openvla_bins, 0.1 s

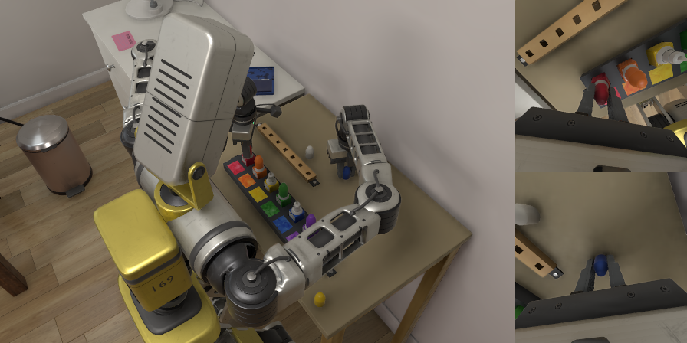R 248 3 1218, 6 64 77, 99 -16 5, 23. L -28 -62 1221, 6 65 76, -16 76 -63, 23. Base. Camera 962, -6 -65 -76

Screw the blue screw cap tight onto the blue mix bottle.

128 128 128 128 128 128 0 128 128 128 128 126 125 0 128 128 128
